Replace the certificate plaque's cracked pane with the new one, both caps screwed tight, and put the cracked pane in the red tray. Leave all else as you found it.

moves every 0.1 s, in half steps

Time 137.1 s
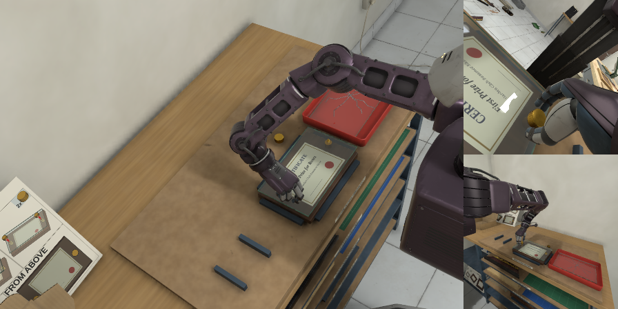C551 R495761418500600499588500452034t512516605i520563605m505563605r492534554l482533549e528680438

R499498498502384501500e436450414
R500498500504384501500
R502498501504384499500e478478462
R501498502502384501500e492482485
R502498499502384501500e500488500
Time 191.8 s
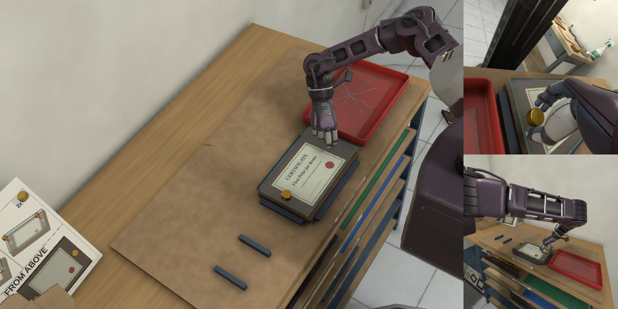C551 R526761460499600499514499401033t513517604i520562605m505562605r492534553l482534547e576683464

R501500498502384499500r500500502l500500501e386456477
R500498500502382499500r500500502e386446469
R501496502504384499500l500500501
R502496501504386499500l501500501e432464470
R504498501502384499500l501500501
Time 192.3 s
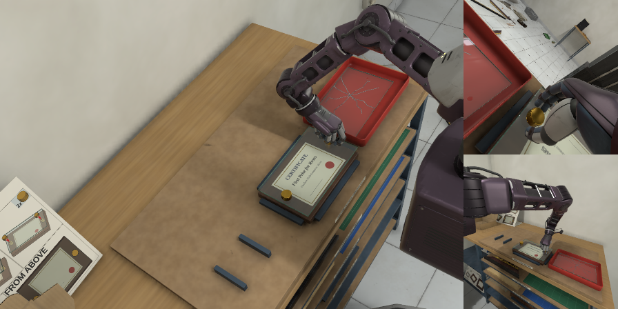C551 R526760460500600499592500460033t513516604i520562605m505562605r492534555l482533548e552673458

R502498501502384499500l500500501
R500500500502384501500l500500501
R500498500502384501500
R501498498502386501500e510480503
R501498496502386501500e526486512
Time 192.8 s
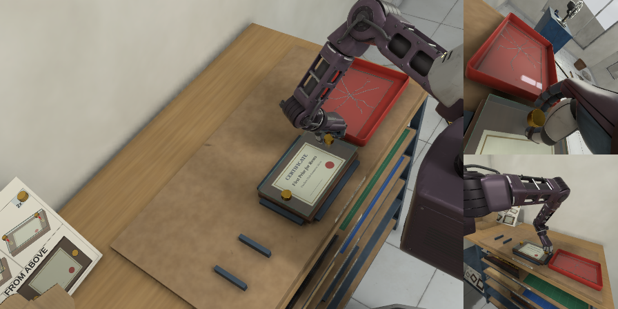C551 R526761461500600500581500558033t513516604i520563605m505562605r492534555l482533549e548666455

R501498498502388501500e540496520
R501498498500386500500e557502527
R499500498499386502500e574510532
R499500498499386502500e592520533
R499498496499384502500e621526536
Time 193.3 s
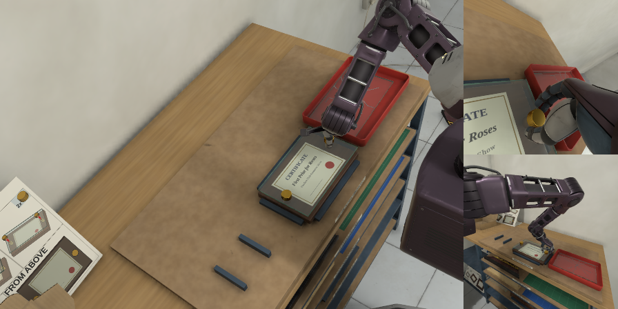C551 R526760461501600499503501600033t513516604i520563605m505562605r492534555l482533549e563667462

R501500496501386502500e642538529
R502498499501386502500e647538516
R502500501501386502500e641538502
R501498502499386502500
R502500501500388500500
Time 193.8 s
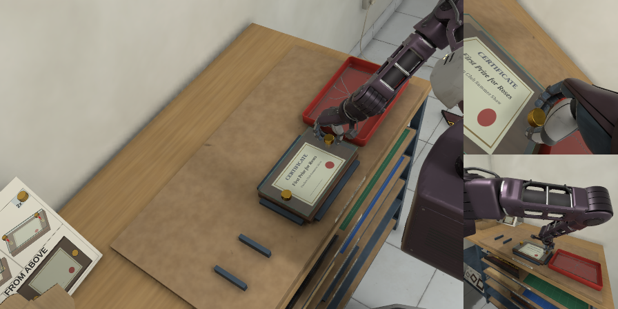C551 R527760460501600500412501547033t513516604i520563605m505562605r492534555l482533549e595674465

R499498502499410502500e541498495
R498498501499452504500e535516496
R501498504499486504500
hold
hold
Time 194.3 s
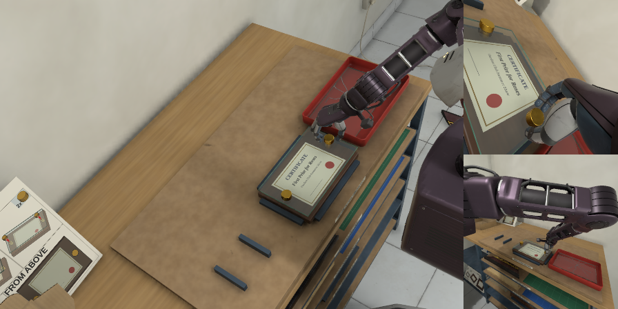C551 R526760460500600500401500517033t513516604i520563605m505562605r492534555l482533549e601674464

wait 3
R498502499
hold
hold
R501498498
hold
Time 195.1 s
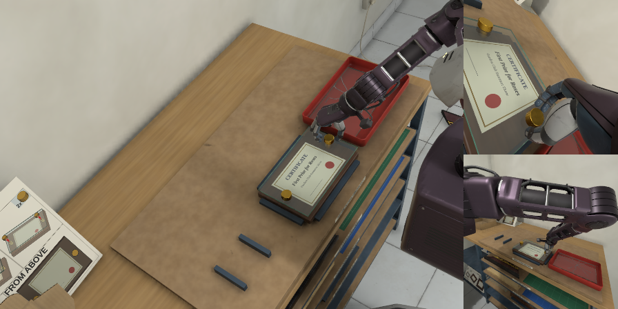C551 R526760461500600500401500517033t513516604i520563605m505562605r492534555l482533549e601674464

Rt499505500i500495500m500495500
hold
R499498496i500495500m500495500e506504500
R501498496500502500500t501500500i500499500m500499500e509508498
R501498496500504500500t501509498i499496499m500496498r500500499
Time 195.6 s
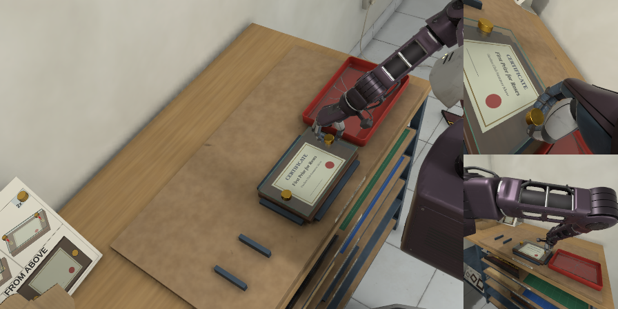C551 R527760461500600500402500518024t512520604i520557605m505557605r492534555l482533549e602675464

R499498498500510500500t503523493i498489497m500489496r500500497l500500498
R499500498501520498500t504535484i497482494m500483492
R499500496501550498500t505537481i498481493m499483492l501500498
R499500498500584500500t505534484i498482494m499484493r500500498l501501498e501550496
R499500498499606502500t505529487i498485495m499486494r500500498
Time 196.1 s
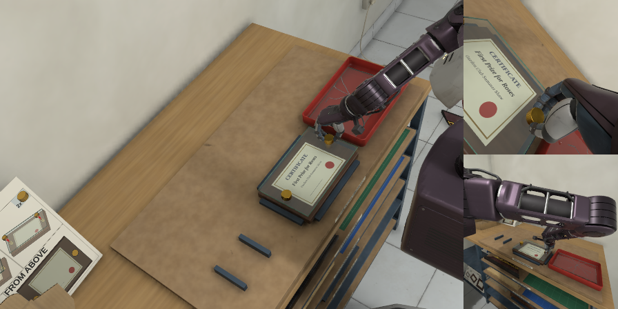C551 R527760461501600500413501550017t510525604i521555605m503553604r492534552l482534547e603681464

R499500498500612500500t506524490i497487496m501490496r500500498l500500498
R496500499500602500500t505517494i498490497m502493497r500500498l500500498e423522507
R495500496500588500500t504512497i499493498m502496499r500500498e412496508
R495502494500578500500t503508498i499495499m501498500r500500498l500500498e381446507
R497502497499586498500t503505499i499497499m500499500r500501498l500501498e353414496
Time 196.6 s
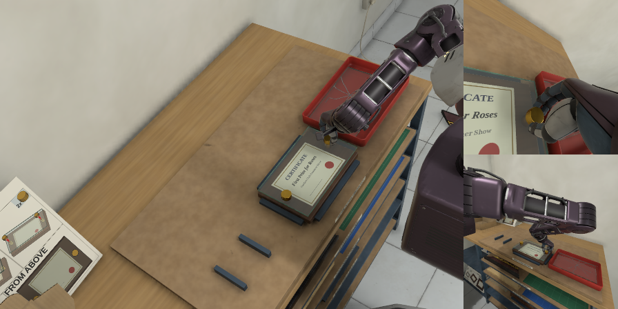C551 R527760460499600499480501598019t511524604i521556605m505555605r492534549l482534544e583682465

R498500501501602496500t503502500m500498500l500501499
R499498502501612496500t503504499i499496499r500501500l500500501e374448467
R499498502501616498500t504509498i499495499m500497499r500501500l500500501e403466467
R499500502501616498500t504514496i499493498m500495498e427482470
R500500500501618498500t504516495i499493498r500501499l500501499e447496476
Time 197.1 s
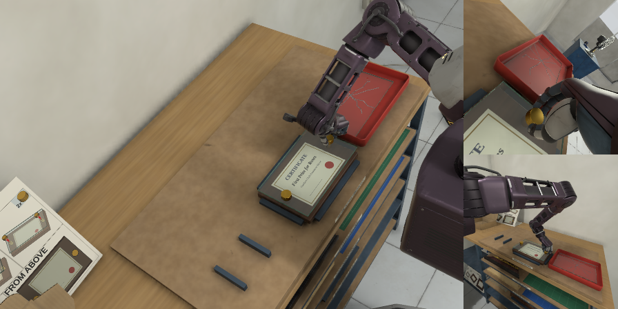C551 R527760460500600500568501574020t512522604i520555605m505553604r492535548l482535544e555669459

R500498500501618498500e463504483
R500500500501616498500t504516495e478510489
R502500501500616500500i498493498e489510495
R502498501500618500500e504510501
R502498501500618500500
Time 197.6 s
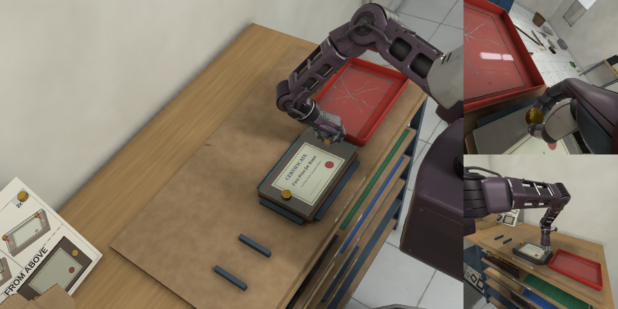C551 R526760460500600500598500480019t512523604i520555605m505553604r492536548l482535543e550671456

R504500501500614500500e533520516
R504500501500616500500
R504500501500616500500t505515496r499501499
R504500499500618500500e581516528
R504500499500616500500e604524529
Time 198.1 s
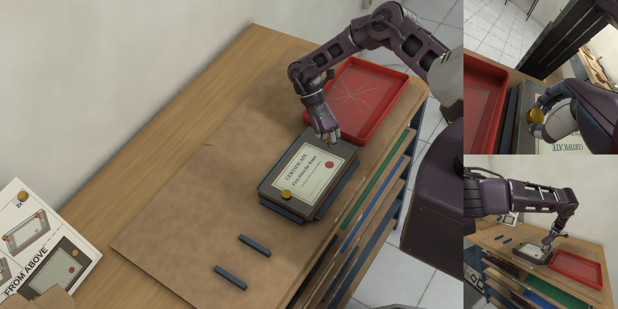C551 R526760460500600500544500410019t511523604i519555605m504554604r491536547l482535543e562676462

R504500499500616500500e616526524
R504498499500616500500e616518515
R504498499500616500500e615512507
R505500497499616502500
R503500497499610502500e593496494
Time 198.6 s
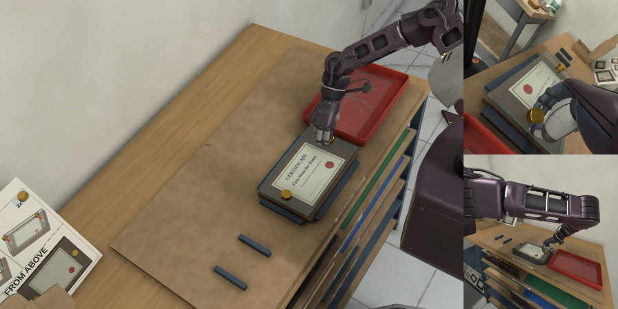C551 R526761461501600500439501421019t512523604i519556605m504554605r491537547l481535543e590679465

R503500497500600500500e569488493
R501500496499584502500
R501498496499550502500
R499498496499518502500
hold
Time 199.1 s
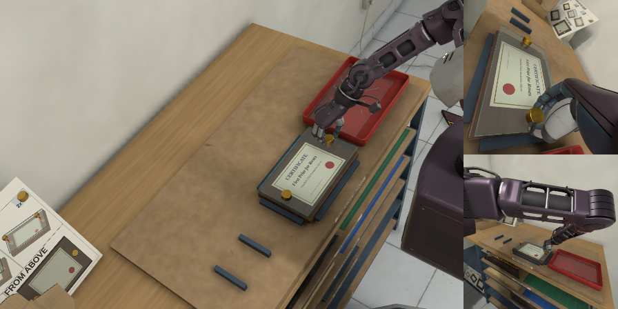C551 R527761461500600500406500467019t513524604i520556605m504554605r491537547l481535543e599676465

R499498496
Rt503512497i499492498
R499498496500496500500t502506499i500496499m500498499
R499498496500488500500t500499500i500501500m500501500e509516496
R501500496501460498500t500498500i500503500m500503500
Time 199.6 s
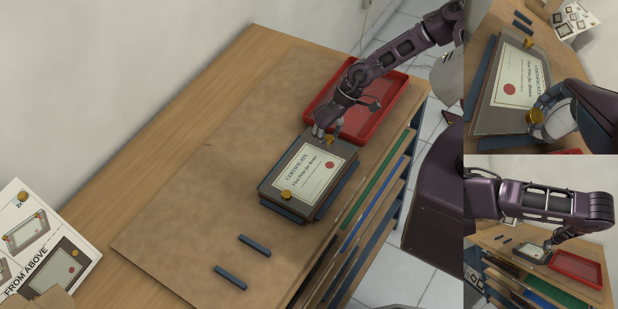C551 R526760461500600500408500461021t513522604i520557605m504555605r491537547l481535543e599677464

R501500496500426500500t500496500i500505500m500505500
R499500496500402500500t500494500i500506500m500507500r500500501l500500501
R499498498499390502500t500495500i500504500m501506500r500498505l501498503
R499500498500386500500i500501500r500499503l500499503
R498500499500386500500m501501500r500498505l501498504e403510497
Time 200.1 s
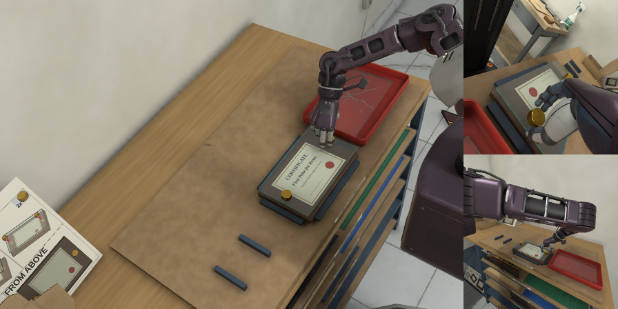C551 R527761460500600500464500407034t513517604i520563605m505562605r491535550l482534545e586684465

R498500499502384501500r500501503l500500503e394492492
R499498498502382499500l500500501e387476486
R499498498502384499500r500500502l500500501e386454477
R500498500502386499500l500500501e388446469
R501496502504384499500
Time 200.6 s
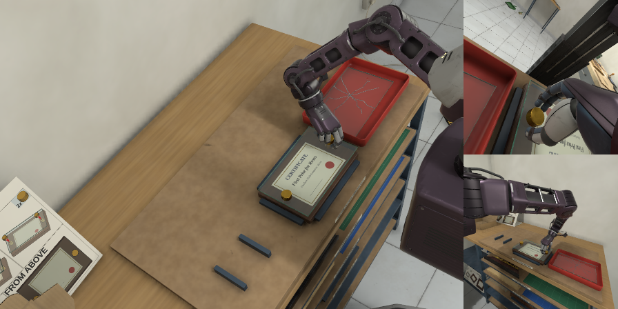C551 R526761460499600499568499427034t513516604i520562605m505562605r491535554l481534549e559677461

R502496501504382499500
R502498501502384499500r500499501l501500501
R502498501502386499500e461462478
R500498500502386501500
R501498498502384501500l500499501
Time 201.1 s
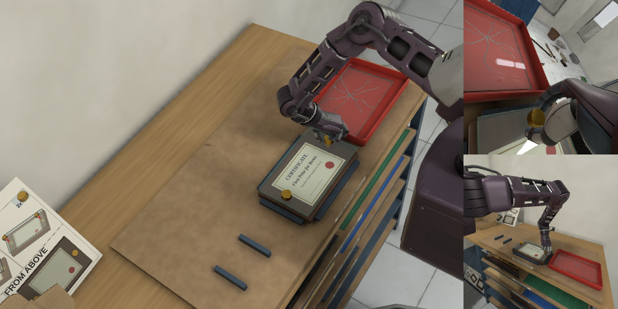C551 R526761461500600500598500521033t513516604i520562605m505562605r491534555l482534550e548669455

R501498498502384501500e510478503
R501498498502386501500e524488511
R501498498500386500500e540496520
R501498498500386500500e557502527
R499498498501388502500e574512532
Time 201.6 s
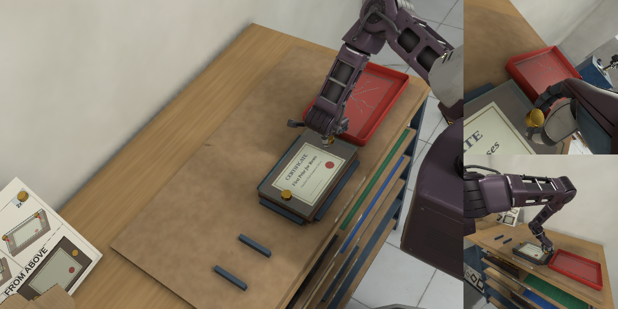C551 R527760461501600499533500595033t513516604i520562605m505562605r491534555l482533550e555665458

R499500498501388502500e590520533
R499500496499386502500e619526535
R501500498499386502500e642540527
R502498501501388502500e647538516
R502500501501386502500e643536502
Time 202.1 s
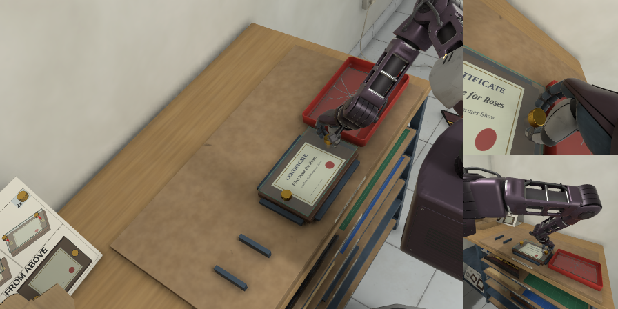C551 R526761460501600499446501584033t513516604i520562605m505562605r491534555l482533550e584673465

R502498501501386502500
R502502501500388500500e578508492
R499498502499408502500e547502495
R499496504499452504500
R499498504499486502500
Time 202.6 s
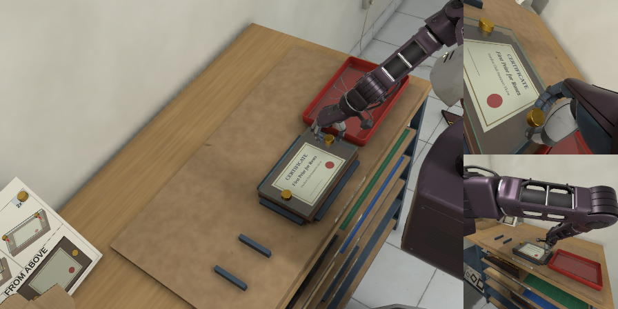C551 R527760460500600500401500517033t513516604i520562605m505562605r491534555l482533550e601674464

R498500499
hold
Rt500504500i500496500m500496500
hold
Rt500504500i500496500
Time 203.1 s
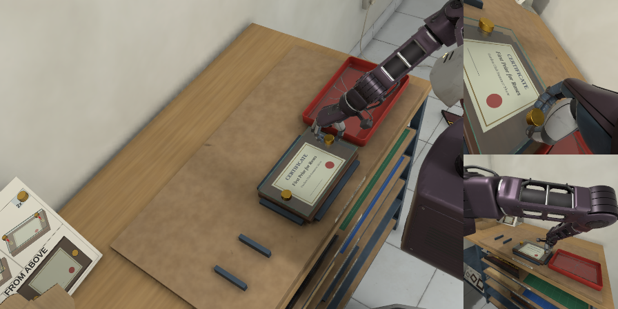C551 R526760460500600500401500517027t513519604i520559605m505559605r491534555l482533550e600674464

R501498498500502500500t500504500i500496500m500496500
R501498498500504500500
R499500498500510500500i500499500m500499500
R499500498500520500500t501516496i499492498m500493498r500500499l501500498
R499500498500550500500t503531487i498485495m499487494r500500497
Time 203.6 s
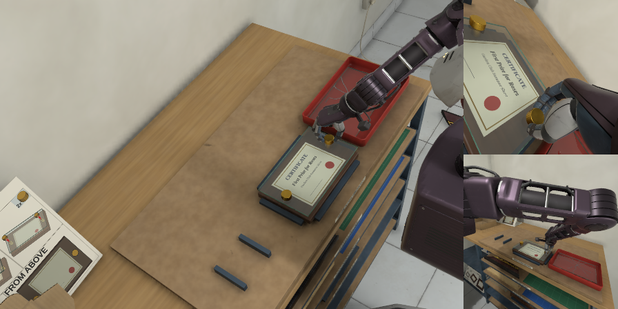C551 R527760460500600500404501528020t512523604i520555605m505556605r491534555l482533550e601675464

R499500498500584500500t505536482i498482493m499483492e508560494
R498500499500606500500t505532485i498484494m499486493l501500498
R500500500500612500500t505529487m500485494r500500498l501500498e444540505
R498500499502602501500t504525490i497487496m500488495r500500498
R497500497500588500500t504519493i497490497m500491497r500500498l500500498e414494508
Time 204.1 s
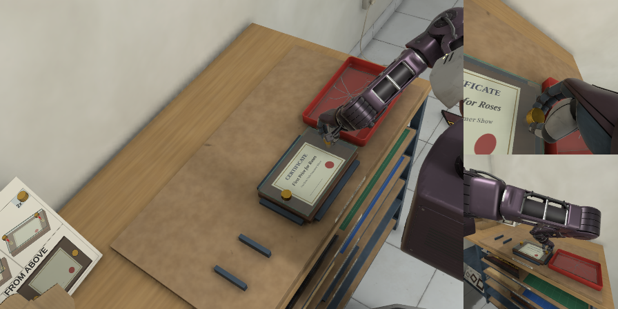C551 R527761460499600500462500592018t511524604i521555605m505555604r492533551l483533547e593687464

R497502495498576499500t504513496i498493498m500494498r500500498l500500498e388448507
R499502498499584498500t504508498i499495499m500496499r500500498e353412496
R500500500501602496500t504504499i499496499m500497499r500501498l500501498
R502498501501612496500e372444467
R502500501501616498500t503508498i499495499m500495499e405464468
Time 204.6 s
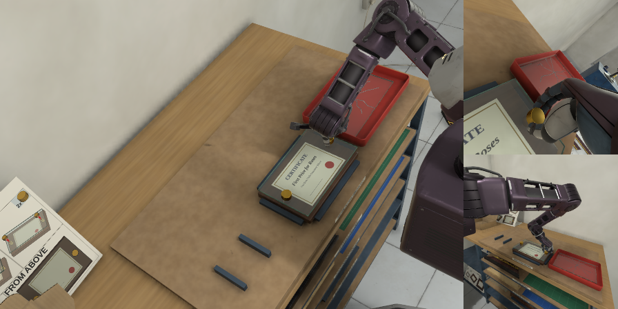C551 R526761460499600500534500594020t513523604i520556605m505556605r492534549l482534544e562672462

R500500500499616498500t503513497i499492498m500493498r500501499l500501499e429484471
R500500500499614498500t503521493i498489497m499491497e450498477
R500500500498614499500i498490497r500501499e463502483
R501500498500616500500t503520494r500501499e476506489
R501500498500616500500t503518495i499492498m500494498e487510494
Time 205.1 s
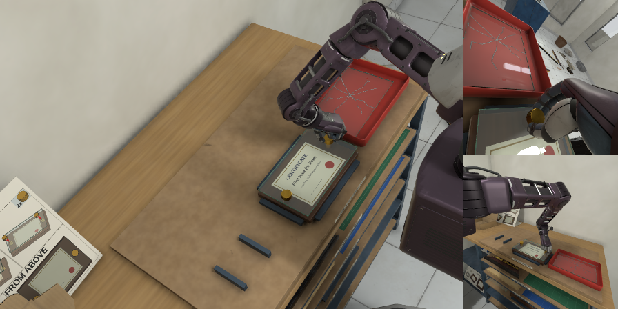C551 R526761460500600500599500510019t513522604i520554605m504554604r492535548l482535543e550670456

R501500498500616500500t503516495i499493498m501495498e499518502
R501500498499614502500t502513497i499494499m501497499
R501500498499614502500t502510498i499495499m501498500e532520518
R500500500499616502500t501508498i499496499l500501500
R500500500500616500500t501506499i500498499m500499500
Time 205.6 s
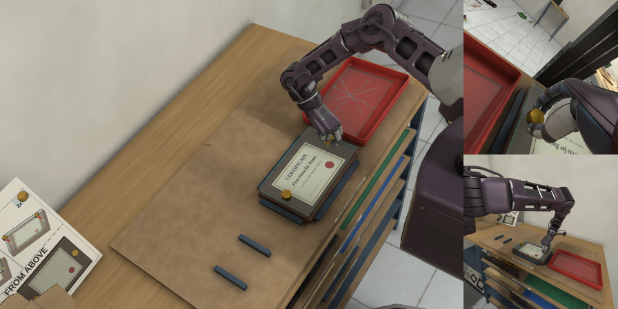C551 R526761460501600500561500421020t512522604i520555605m506555605r492536547l482535543e555674459

R501500498500614500500t502505499r500500501l500500501e579518528
R501500498499616502500t502504500i500499500m500499500r500499502l501499502e602524530
R500500500501614502500r500499503l501499503e616522524
R502500501501616502500t503508498i499498499m500498499
R500500500501616502500t503506498i499498499m500498499l500500501e615508507
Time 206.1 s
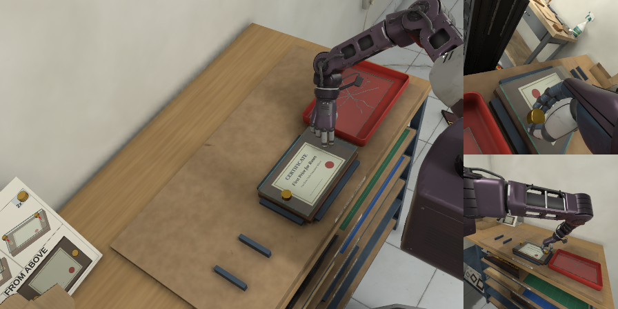C551 R526761460501600500475500403021t512522605i520555605m505556606r492535550l482534546e579679465

R501500498501616502500t502504499m500498499
R501498498501608502500t502505499e591500495
R500498500501600502500t502511498i499495499m500495499e573498492
R500498500499586502500t503518495i499491498m499492497r500500499
R501498498499550504500t503521493i499489497m499490496r500501498l500500498
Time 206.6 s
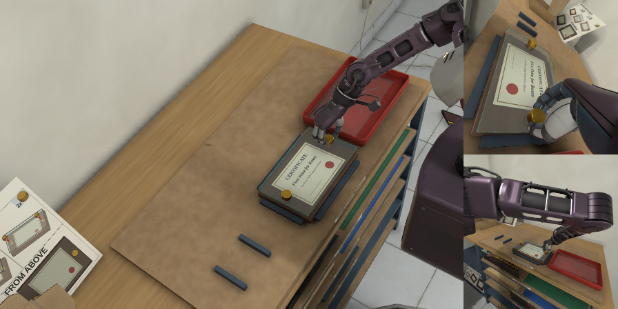C551 R527761460501600499407501464019t513524604i520555605m505556605r492535550l482534546e599677465

R499498498501518502500t503517494i499489497
Rt502511497i499494498m500494498r500501498
Rt502508498i499495499m500495499l500501498
Rt501507499i499496499m501497499r500501499
Rt501506499
Rt501505499i499497499m500498499r499500500l501500501
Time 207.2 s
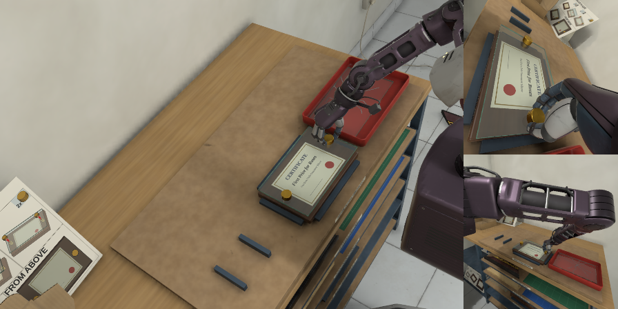C551 R526761461500600500405500467021t514523605i520555605m505556605r491536548l482535543e599676464

R499498498t500504499r500499501l501499502
Rt500503499r500499502
Rt500504499r500499503l500499502
Rt501506499m500497499
Rt501510498i499495499m500496499r499500500
Rt501511497m500495498r500500498l500500499
R501498498500496500500t500504499i500498499m500498499r500500499l500500499
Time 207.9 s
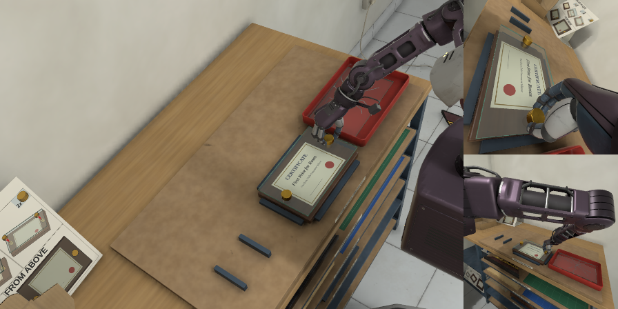C551 R526761460500600500405500467020t514523605i520555605m505555605r491535550l482534545e599676465

R499498498500488500500t500499500i500501500m500501500r500500501
R501498498500460500500t500496500i500503500m500503500r500500501l500500501
R501498498500424500500t500495500i500505500m500505500
R499498498500396500500t499494500i500506500m500506500r500500502
R497498497500386500500t499496500i500504500m500505500r500499503l501499503
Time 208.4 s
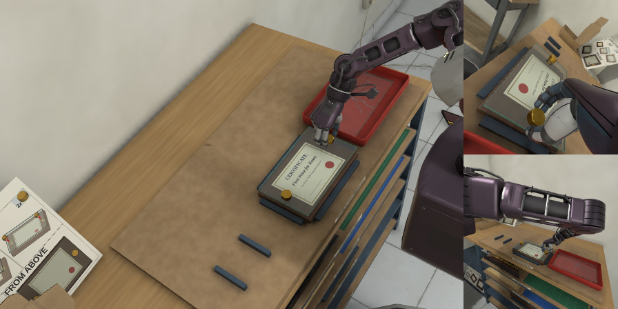C551 R527761461500600500438500421032t513517605i520561605m505561605r491535551l481534546e594681465

R497500497500384500500t499498500m500502500r500498503l501499503
R499500498500382500500r500499503l501499503
R501500496500382500500e398498491
R501500496502380499500l500500502e386472485
R499498498502382499500r500500501e380448475
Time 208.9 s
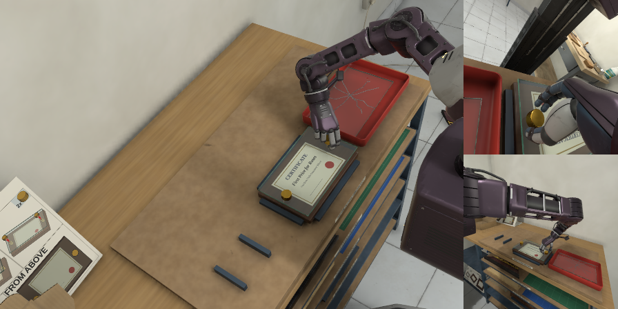C551 R526761460499600499536499407034t513516605i520562605m505562605r491534555l482533549e570682463

R499498502504380499500e384444468
R501496502504380499500
R504498501504382499500
R504498501502384499500e451466475
R502498501502382499500
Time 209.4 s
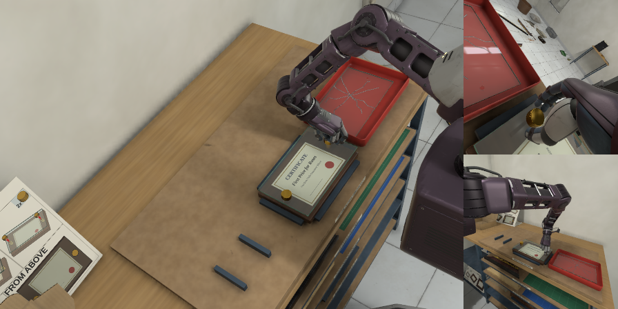C551 R527761460500600499599500485034t513516605i520562605m505562605r491534555l482533550e550672456

R500498500502382499500
R501498498502382501500
R501498498502384501500e515482506
R501498498500384500500e534494518
R501498498500384500500e547500524
